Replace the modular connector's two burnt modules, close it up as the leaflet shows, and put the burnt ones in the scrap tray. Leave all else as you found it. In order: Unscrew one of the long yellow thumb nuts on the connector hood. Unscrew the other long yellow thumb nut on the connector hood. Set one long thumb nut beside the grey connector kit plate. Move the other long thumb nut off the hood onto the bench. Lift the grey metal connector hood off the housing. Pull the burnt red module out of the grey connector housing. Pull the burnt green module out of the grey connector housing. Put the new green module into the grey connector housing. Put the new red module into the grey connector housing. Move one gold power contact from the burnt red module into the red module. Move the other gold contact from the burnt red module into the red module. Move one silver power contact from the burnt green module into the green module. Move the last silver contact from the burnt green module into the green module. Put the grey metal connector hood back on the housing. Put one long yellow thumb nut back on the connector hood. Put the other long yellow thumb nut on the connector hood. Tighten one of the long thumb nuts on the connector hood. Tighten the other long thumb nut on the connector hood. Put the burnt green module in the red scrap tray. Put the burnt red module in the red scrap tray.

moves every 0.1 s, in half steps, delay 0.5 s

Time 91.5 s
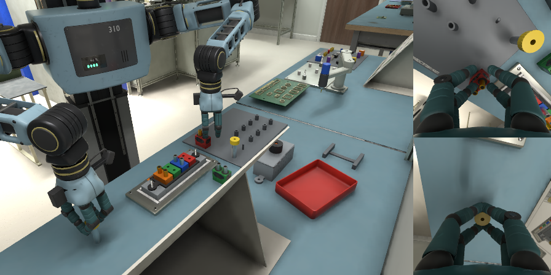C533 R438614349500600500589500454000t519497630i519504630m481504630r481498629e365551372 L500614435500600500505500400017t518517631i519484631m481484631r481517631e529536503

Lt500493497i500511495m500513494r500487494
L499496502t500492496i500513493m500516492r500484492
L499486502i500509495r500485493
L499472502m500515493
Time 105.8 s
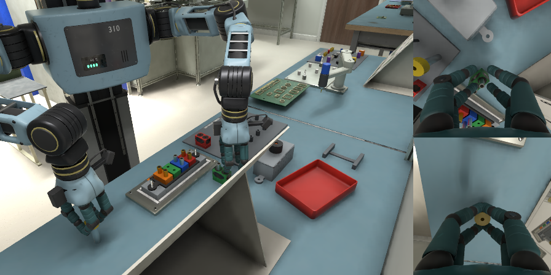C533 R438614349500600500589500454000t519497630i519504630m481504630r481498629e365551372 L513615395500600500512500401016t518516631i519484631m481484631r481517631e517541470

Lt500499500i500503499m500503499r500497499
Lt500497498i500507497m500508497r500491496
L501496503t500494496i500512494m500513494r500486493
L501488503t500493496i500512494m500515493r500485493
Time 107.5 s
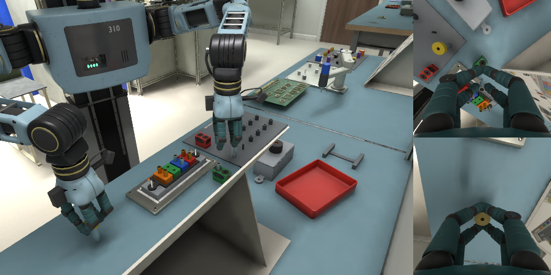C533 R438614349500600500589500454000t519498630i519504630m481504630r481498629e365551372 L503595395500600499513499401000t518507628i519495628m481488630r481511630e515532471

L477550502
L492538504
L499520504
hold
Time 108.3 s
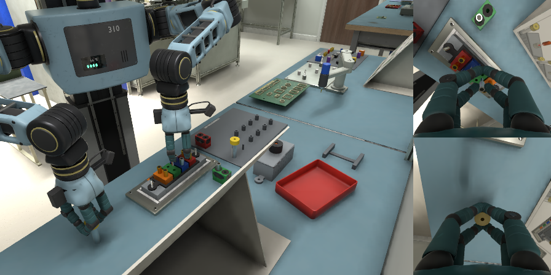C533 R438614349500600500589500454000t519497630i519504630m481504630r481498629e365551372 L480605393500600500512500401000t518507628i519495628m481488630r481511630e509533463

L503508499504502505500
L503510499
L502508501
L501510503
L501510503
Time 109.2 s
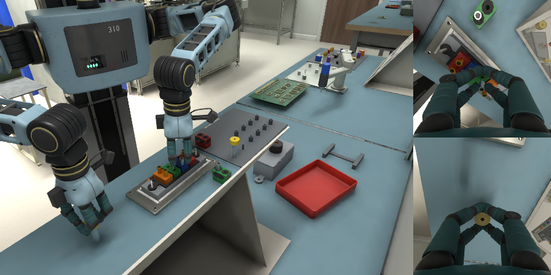C533 R438614349500600500589500454000t519497630i519504630m481504630r481498629e365551372 L480607393498600501511502401000t518507628i519495628m481488630r481511630e509535462

hold
hold
L501506503
L501514503
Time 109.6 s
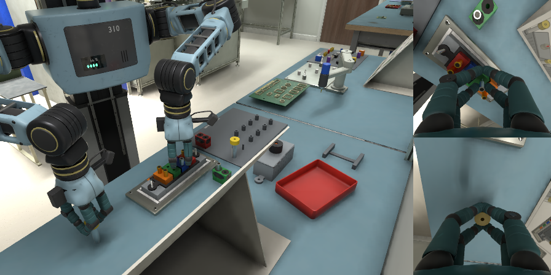C533 R438614349500600500589500454000t519497630i519504630m481504630r481498629e365551372 L480609393498600501511501401000t518507628i519495628m481488630r481511630e509536462

L499516502
L499514502
Lt500499500i500502499m500509496r500490496
Lt500505502i500495502m500501499r500499499
Lt500509502i500489503m500496500r500505500
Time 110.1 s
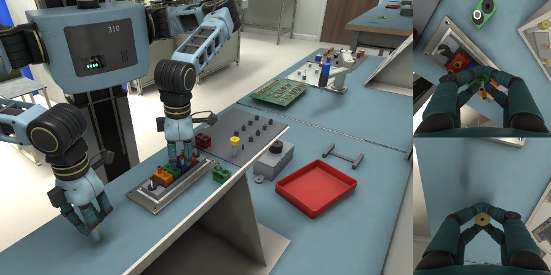C533 R438614349500600500589500454000t519497630i519504630m481504630r481498629e365551372 L481609393498600501511501401000t518507628i519495628m481488630r481511630e509537462

Lt500508502m500495501r500506501
Lr500505501
L501498503i500496501r500502501
L499486504m500499500
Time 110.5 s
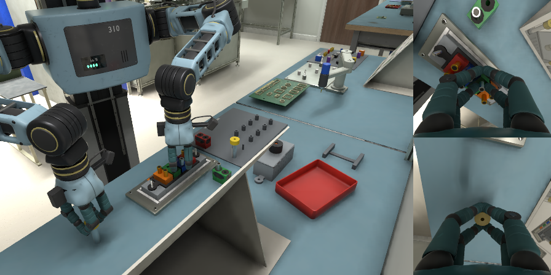C533 R438614349500600500589500454000t519497630i519504630m481504630r481498629e365551372 L480612393498600501511501401000t518508629i519495628m481488630r481511630e509537462

L501472503
L507454504
L517446507
L544456513499498497500
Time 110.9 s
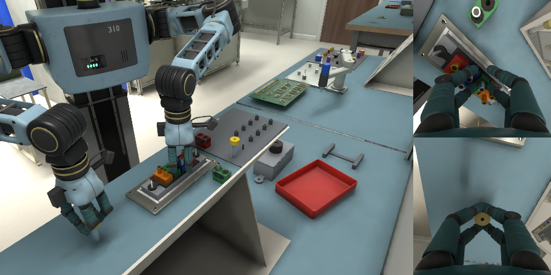C533 R438614349500600500589500454000t519497630i519504630m481504630r481498629e365551372 L480612393498600501511501401016t518516631i519485631m481483631r481517631e509538462

L572478519
L588514523499498497500
L586540522
L561548517499500497500
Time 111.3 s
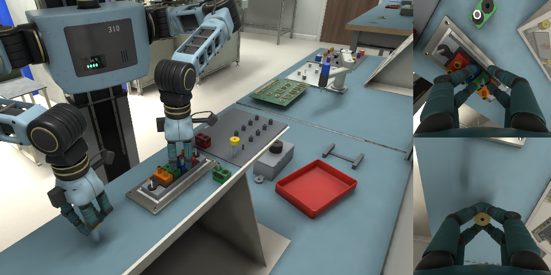C533 R438614349500600500589500454000t519497630i519504630m481504630r481498629e365551372 L481606393498600501511501401017t518516631i519483631m481483631r481517631e509535463

L534540511
L511524505
hold
hold
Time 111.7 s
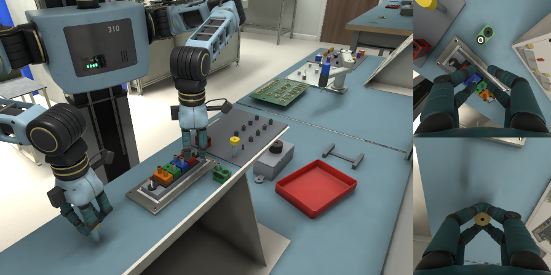C533 R438614349500600500589500454000t519497630i519504630m481504630r481498629e365551372 L493604396499600500512500401017t518516631i519483631m481483631r481517631e515535469

hold
L501508503498502499500
L501516503498504499500
L501522503
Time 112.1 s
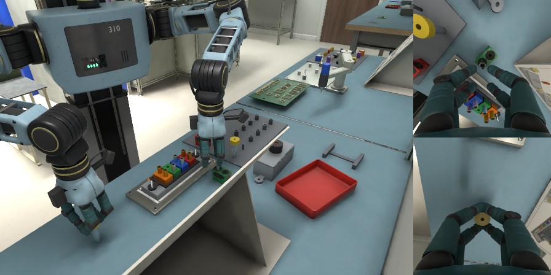C533 R438614349500600500589500454000t519497630i519504630m481504630r481498629e365551372 L500611397500600500512500401017t518516631i519483631m481483631r481517631e516538470

L499520502
L499514502
L499508502t500495500i500505500m500505500r500494500
hold
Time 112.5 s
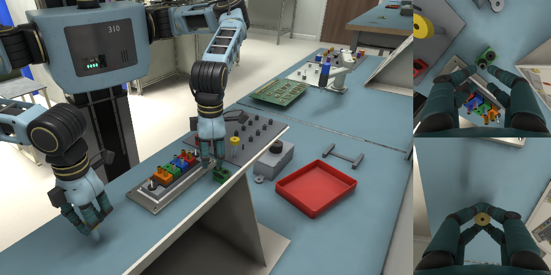C533 R438614349500600500589500454000t519497630i519504630m481504630r481498629e365551372 L500612397500600500511500401017t518516631i519483631m481483631r481517631e516538470

Lt500495500i500505500m500505500r500494500
Lt500499500i500501500m500501500r500498500
Lt500496498i500507497m500506498r500494497
Lt500492496i500513494m500511495r500488494
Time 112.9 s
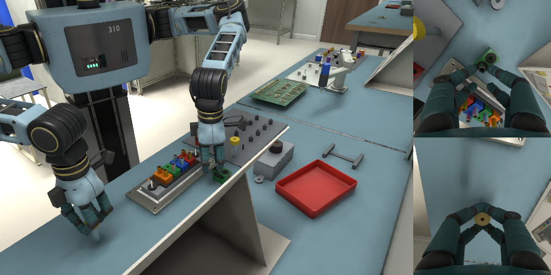C533 R438614349500600500589500454000t519497630i519504630m481504630r481498629e365551372 L500615397500600500511500401017t518516631i519483631m481483631r481517631e516540470

L499498504t500490495i500516492m500514493r500486492
L499488504i500515493m500510495r500490495
L501476503t500490496i500516493m500510495r500490495
L499454502
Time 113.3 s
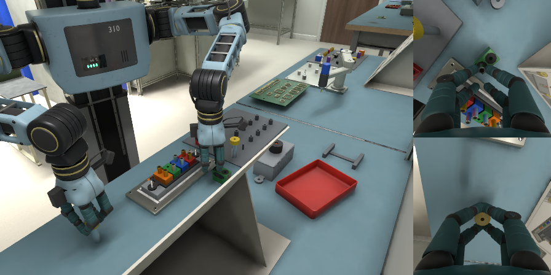C533 R438614349500600500589500454000t519497630i519504630m481504630r481498629e365551372 L500616397500600500511500401008t518512631i519488631m481490630r481508630e516540470

L498434503
L493420503
L486418503
L464432500e484466492
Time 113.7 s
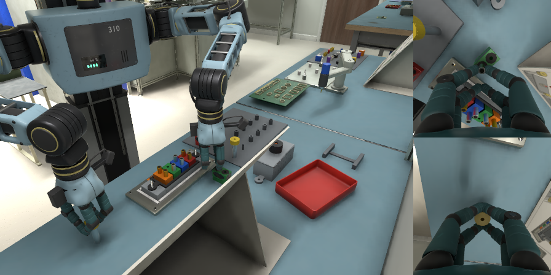C533 R438614349500600500589500454000t519497630i519504630m481504630r481498629e365551372 L500614397500600500511500401006t518511630i519488630m481493629r481505628e516539470

L436450498e476470482
L401472496502498501500
L378488495
L377506497
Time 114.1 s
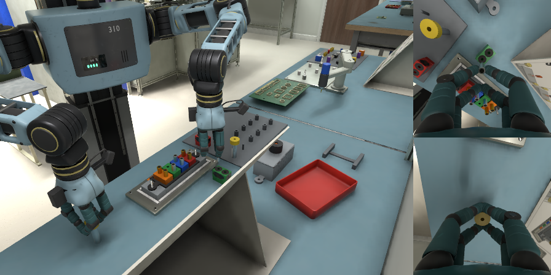C533 R438614349500600500589500454000t519497630i519504630m481504630r481498629e365551372 L499601397500600499511499401006t518511630i519488630m481493629r481505628e516533472

L391518497
L422536498499500502500
L451550501
L477550502
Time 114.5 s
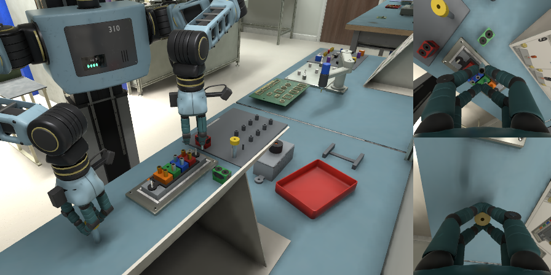C533 R438614349500600500589500454000t519497630i519504630m481504630r481498629e365551372 L481595396500600500512500401006t518511630i519488630m481493629r481505628e511529467

L492538504
L498520503
hold
L501500503
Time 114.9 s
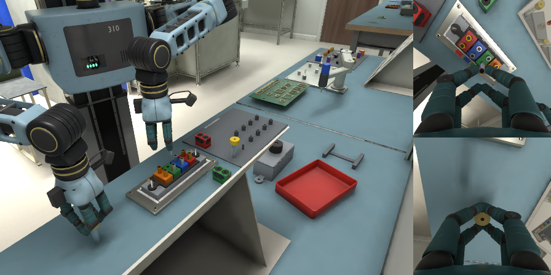C533 R438614349500600500589500454000t519497630i519504630m481504630r481498629e365551372 L468600395500600500512500401006t518511630i519488630m481493629r481505628e505530461

hold
hold
L501502503
L502506501501500498500
